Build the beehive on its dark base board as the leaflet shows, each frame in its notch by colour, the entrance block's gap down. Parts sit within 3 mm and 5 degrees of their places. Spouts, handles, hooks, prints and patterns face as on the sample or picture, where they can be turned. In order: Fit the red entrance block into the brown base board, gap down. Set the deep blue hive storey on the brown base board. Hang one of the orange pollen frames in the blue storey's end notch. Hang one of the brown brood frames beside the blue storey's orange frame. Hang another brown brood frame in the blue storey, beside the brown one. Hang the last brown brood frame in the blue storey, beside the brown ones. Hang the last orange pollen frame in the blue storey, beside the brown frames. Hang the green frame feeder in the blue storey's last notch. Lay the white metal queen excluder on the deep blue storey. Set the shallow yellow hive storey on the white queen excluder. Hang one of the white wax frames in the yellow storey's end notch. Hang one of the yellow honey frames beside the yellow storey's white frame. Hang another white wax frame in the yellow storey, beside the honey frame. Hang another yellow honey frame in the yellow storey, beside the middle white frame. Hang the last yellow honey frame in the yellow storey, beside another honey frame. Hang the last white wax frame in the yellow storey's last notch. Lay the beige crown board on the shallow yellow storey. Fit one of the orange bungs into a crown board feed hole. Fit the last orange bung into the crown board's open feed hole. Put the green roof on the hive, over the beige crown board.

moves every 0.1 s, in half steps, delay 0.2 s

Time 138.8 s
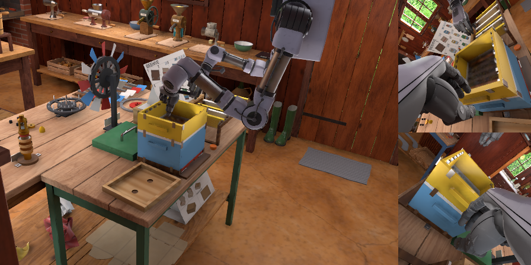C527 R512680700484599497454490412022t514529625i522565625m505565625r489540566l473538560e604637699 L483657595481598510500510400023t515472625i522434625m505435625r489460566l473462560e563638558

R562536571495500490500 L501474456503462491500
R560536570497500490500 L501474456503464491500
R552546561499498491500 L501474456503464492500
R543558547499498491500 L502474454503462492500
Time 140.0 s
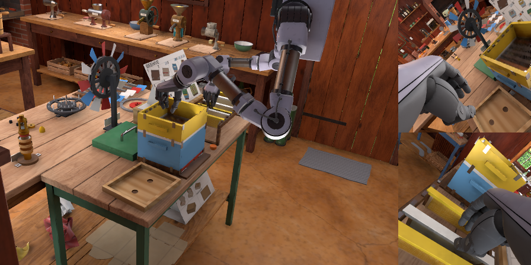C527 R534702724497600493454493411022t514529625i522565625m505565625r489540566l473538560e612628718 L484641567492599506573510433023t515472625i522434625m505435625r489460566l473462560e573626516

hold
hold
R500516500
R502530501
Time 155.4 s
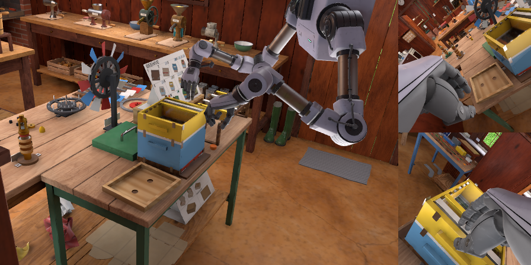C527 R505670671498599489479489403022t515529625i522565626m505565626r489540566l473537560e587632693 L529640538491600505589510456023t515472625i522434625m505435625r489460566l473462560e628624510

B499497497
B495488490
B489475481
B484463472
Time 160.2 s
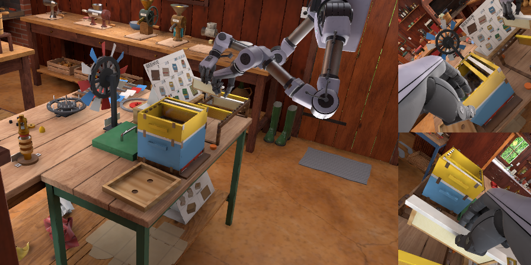C527 R523669732494599491442489419012t515533624i522560626m505561625r488542556l472539551e614628732 L536640614493600506575510435023t515472625i522434625m505435625r489460566l473462560e625624561

R429446449499512502500
R445460459500510500500
R460470471502506501500
R482484485502504501500
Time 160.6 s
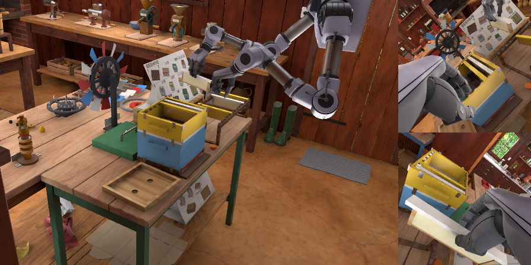C527 R507657720493599491435489425012t515533624i522560626m505561625r488543556l472540551e602620723 L536640614493600506575510435023t515472625i522434625m505435625r489460566l473462560e625624561

R495494496
hold
hold
B500501501
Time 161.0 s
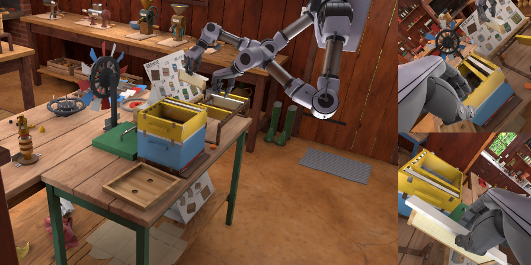C527 R503655718493599492433490426012t515533624i522560626m505561625r488543556l472540551e598616720 L536640614493600507575510435023t515472625i522434625m505435625r489460566l473462560e625624561

B502509511
B504524527
B505538544
B505548556
B506551559
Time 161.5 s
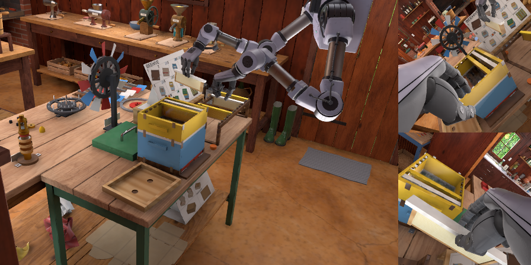C527 R498655704493599492437490423012t515533624i522560626m505561625r488543556l472540551e594616713 L536640601492600506578510439023t515472625i522434625m505435625r489460566l473462560e627624556

B506547554
B505538544
B503523527
hold
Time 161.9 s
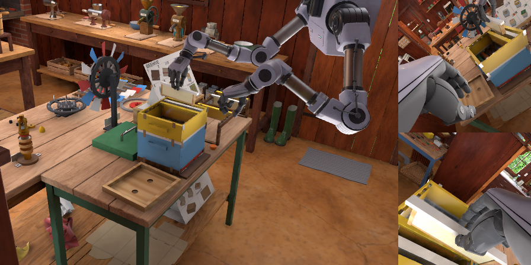C527 R488654655495599491452489413012t515533624i522560626m505561625r488543556l472540551e580616682 L542640561491600505588510453023t515472625i522434625m505435625r489460566l473462560e639624532

R500500506
hold
hold
hold
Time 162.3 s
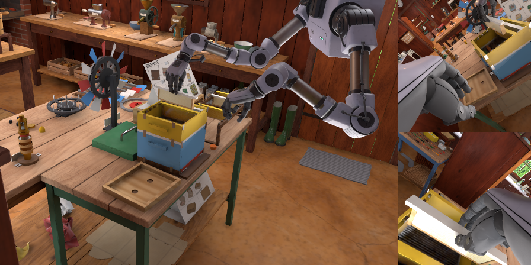C527 R487655647495599491454490412012t515533624i522560626m505561625r488543556l472540551e577616672 L544640554491600505589510456023t515472625i522434625m505435625r489460566l473462560e644624525

hold
R501516503499498496500
R501536503500498494500
R501556503499498496500
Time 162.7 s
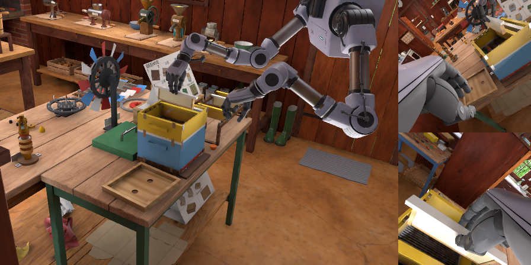C527 R487655647495599491454490412012t515533624i522560626m505561625r488543556l472540551e578616673 L544640554491600505589510455023t515472625i522434625m505435625r489460566l473462560e644624526

R502570501
R502570501
R500556500
R500538500
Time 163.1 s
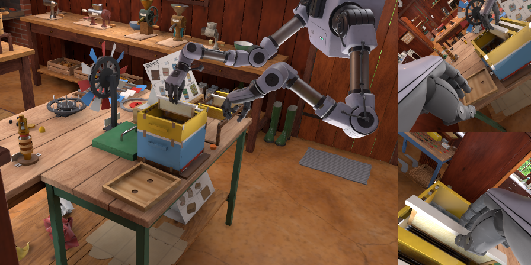C527 R488668647499600490455491411012t515533624i522560626m505561625r488543556l472540551e576615674 L544640554491600505589510456023t515472625i522434625m505435625r489460566l473462560e644624526

R499522502
R498516499
R498514499t504523491i499487495m500490496
R500510500t501508498i500495499m500496499
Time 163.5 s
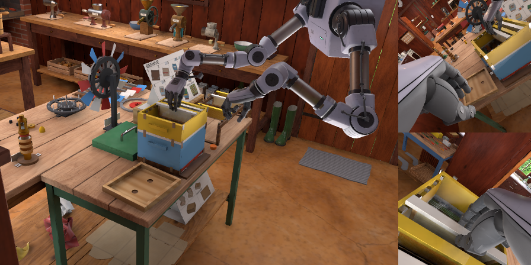C527 R488676647499600490455491411012t515533624i522560626m505561625r488543556l472540551e575614675 L544640554491600505589510456023t515472625i522434625m505435625r489460566l473462560e644624526

Rt500499500i500501500m500501500
hold
Ri500501500
Rt500499500m500501500
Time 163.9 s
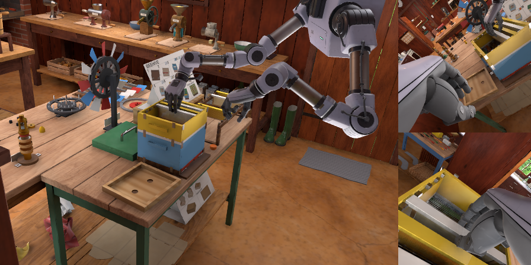C527 R487678647498600490455491411015t515532625i522562626m505562625r488543556l472540551e574613675 L544640554491600505589510456023t515472625i522434625m505435625r489460566l473462560e644624526

Rt500497500i500503500m500503500
Ri500503499m500503499
Rt500496499
Rt500496500i500501500m500499500
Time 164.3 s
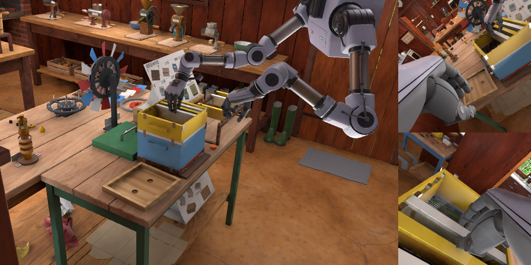C527 R487678647498600490455491411018t515531624i522564626m505564625r488543556l472540551e574613675 L544640554491600505589510456023t515472625i522434625m505435625r489460566l473462560e644624526

R502488501t500495500
R501466503
R508448513t500498501i500499500m500501500r500497510l501498508
R519436535t500501501m500501500
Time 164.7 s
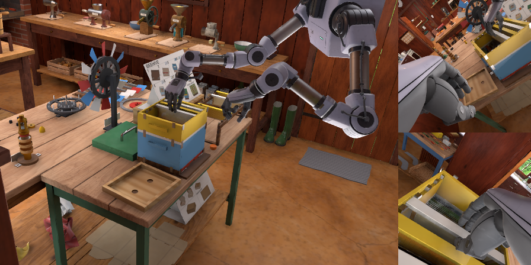C527 R488676647499600490455491411022t515528624i522566626m505564625r488543556l472540551e575614675 L544640554491600505589510456023t515472625i522434625m505435625r489460566l473462560e644624526

R536454560r500498507
R545492576500500500500r500500502
R551516584
R552524587500500500500
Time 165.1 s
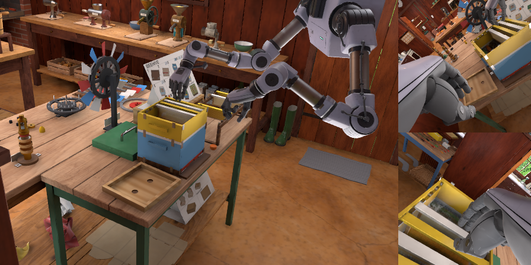C527 R493665657498600491455491411022t515528625i522565626m505565625r489540565l473538559e581620678 L544640554491600505589510455023t515472625i522434625m505435625r489460566l473462560e644624526

R551526588
R554526587500500500500
R552526587
R552526587
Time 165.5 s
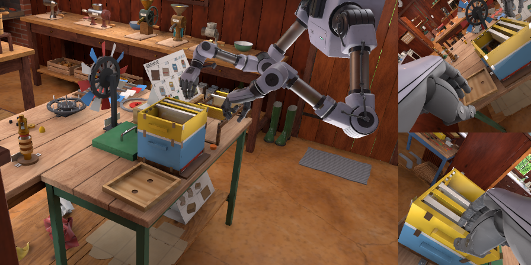C527 R504670675497600491455491411022t515528625i522565626m505565625r489540566l473538559e592629692 L544640554491600505589510456023t515472625i522434625m505435625r489460566l473462560e644624526

R551526588499502502500
R550524586
R551524584
R551524584
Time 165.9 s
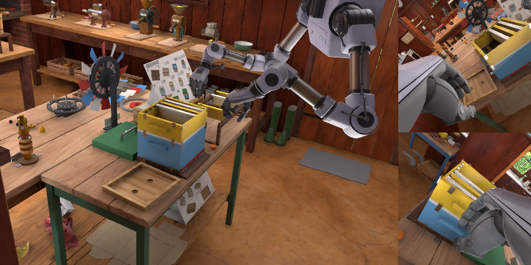C527 R516676695496599491454490412022t515528625i522565626m505565625r489540566l473538559e604632710 L544640554491600505589510455023t515472625i522434625m505435625r489460566l473462560e644624526

R552526585
R552526587
R550530586499500502500
R549536583
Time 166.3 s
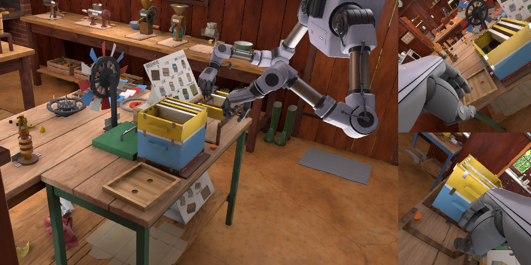C527 R527681713496599491454490412022t515528625i522565626m505565625r489540566l473538559e616629727 L544640554491600505589510455023t515472625i522434625m505435625r489460566l473462560e644624526

R541550568
R529568549
R517572529
R506558513
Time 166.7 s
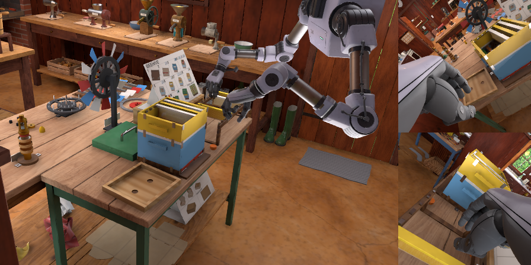C527 R537691730495599490454489412022t515528625i522565626m505565625r489540566l473538559e623623740 L544640554491600505589510456023t515472625i522434625m505435625r489460566l473462560e644624526

R503536503
R503516499
R500504500
hold
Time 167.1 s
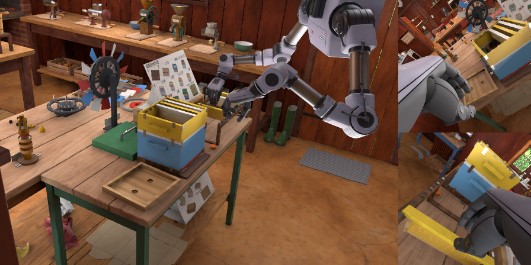C527 R539702732495599490454489412022t515528625i522565626m505565625r489540566l473538559e620625736 L544640554491600504589510456023t515472625i522434625m505435625r489460566l473462560e644624526

hold
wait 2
R502500501
hold
R499498502
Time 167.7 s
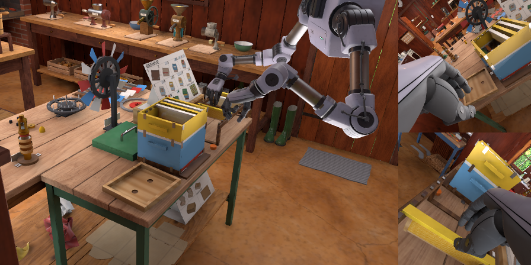C527 R539702732495599490454489412022t515528625i522565626m505565625r489540566l473538559e619625736 L544640554491600505589510456023t515472625i522434625m505435625r489460566l473462560e644624526

hold
R500500500
R500504500
R500516500
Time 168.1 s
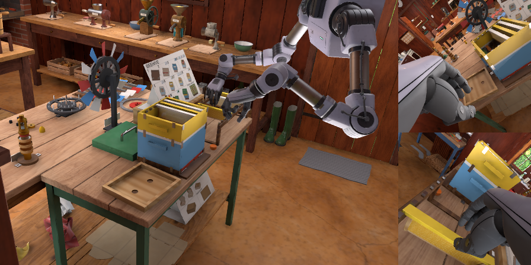C527 R539702733495599490454489412022t515528625i522565626m505565625r489540566l473538559e619625736 L544640554491600505589510456023t515472625i522434625m505435625r489460566l473462560e644624526

R498528499
R499532497
R498526499t500502500i500497500m500499500
R500516500t500506500i499494500m500495500
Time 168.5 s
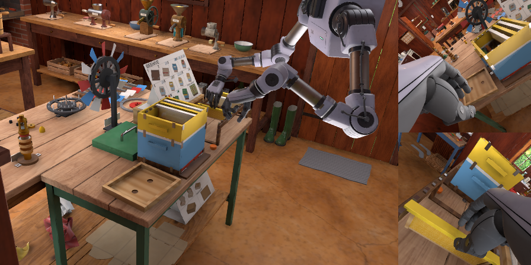C527 R539706733495599490454489412022t515528625i522565626m505565625r489540566l473538559e617626734 L544640554491600504589510456023t515472625i522434625m505435625r489460566l473462560e644624526

Ri499494500
Rt500500499i499494500m500495500
Rt501507498i500495498m500498499
Rt502519494i499491496m500494497r500500498l500500498
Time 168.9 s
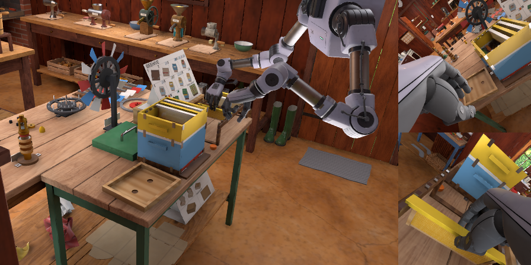C527 R539709733495599490454489412015t515531625i522561626m505562625r489540566l473538559e615626732 L544640554491600505589510456023t515472625i522434625m505435625r489460566l473462560e644624526

Rt504531488i499486494m500489494r500500497
R500496500t504532486i499484494m500487494l500500497
R500476500i499483494r500500497
R499448502t504530487i499483493r500500497l500500498
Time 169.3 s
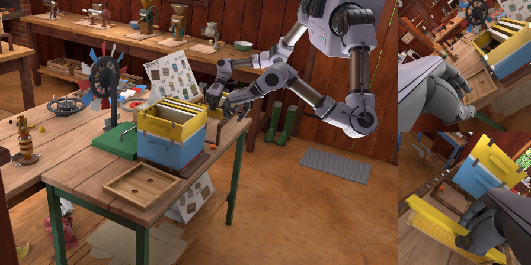C527 R539709733495599490454489412012t515533624i522560626m505560625r489540563l473538557e615626732 L544640554491600505589510456023t515472625i522434625m505435625r489460566l473462560e644624526

R499422502l500500498
R498406499r500500497l500500498
R496396494
R492396487r500501497l500501498
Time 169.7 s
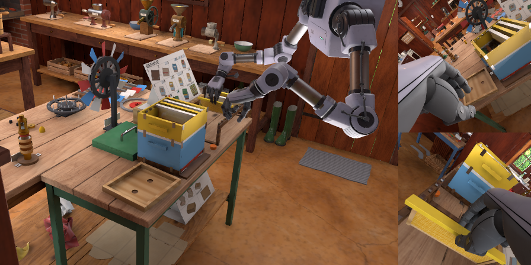C527 R539696733495599491454489412012t514533624i522560626m505561625r489540560l473538555e621624737 L544640554491600505589510455023t515472625i522434625m505435625r489460566l473462560e644624526

R483406471
R475414453
R464430436r500501499l500501499
R455448424
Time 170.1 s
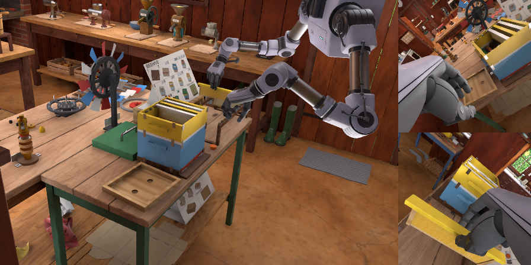C527 R536674728495599491454490412012t514533624i522560626m505561625r488541557l473539552e626618747 L544640554491600505589510456023t515472625i522434625m505435625r489460566l473462560e644624526

R449464418
R446474413
R447480411
R448480409
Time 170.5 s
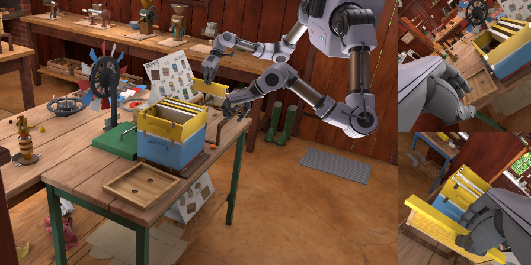C527 R526664711495599490454489412012t514533624i522560626m505561625r488542556l472540552e618624737 L544640554491600504589510456023t515472625i522434625m505435625r489460566l473462560e644624526

R449480412
R449480412
R449480412
R445480410
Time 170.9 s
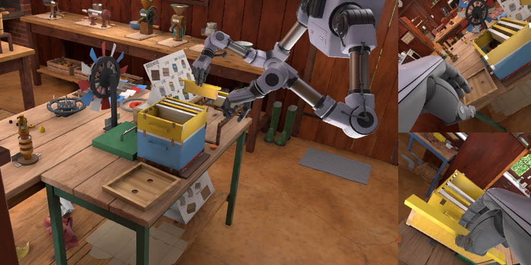C527 R514660691495599490454489412012t514533624i522560626m505561625r488542556l472540552e605631715 L544640554491600504589510456023t515472625i522434625m505435625r489460566l473462560e644624526

R447480411
R448480413
R449480412
R447478411
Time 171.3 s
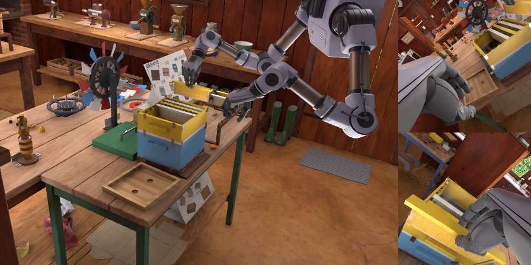C527 R503655672495599490454489412012t514533624i522560626m505561625r488542556l472540552e592629694 L544640554491600504589510456023t515472625i522434625m505435625r489460566l473462560e644624526

R448478413
R449482412
R450496414
R456512427
